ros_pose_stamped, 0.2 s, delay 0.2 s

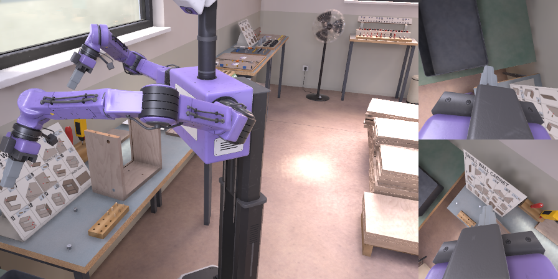R 469 -280 1265, 57 5 -82, 9 -100 0, 0. L 692 168 1155, 47 22 -85, 42 -91 0, 0. Base. Camera 573 1130 1663, -39 -82 -42, -91 42 1
right_pose: {position: {x: 0.4693, y: -0.2802, z: 1.2651}, orientation: {x: -0.953, y: -0.041, z: -0.301, w: 0.014}}
right_gripper: {position: 0.0000}
left_pose: {position: {x: 0.6921, y: 0.1683, z: 1.1550}, orientation: {x: -0.940, y: -0.208, z: -0.266, w: 0.059}}
left_gripper: {position: 0.0000}
base: {forward: 0.0000, left: 0.0000, turn_left: 0.000}

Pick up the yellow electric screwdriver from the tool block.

right_pose: {position: {x: 0.4666, y: -0.2808, z: 1.2657}, orientation: {x: -0.952, y: -0.041, z: -0.301, w: 0.014}}
left_pose: {position: {x: 0.6907, y: 0.1673, z: 1.1565}, orientation: {x: -0.940, y: -0.204, z: -0.267, w: 0.057}}
base: {forward: -0.0001, left: 0.0000, turn_left: -0.189}
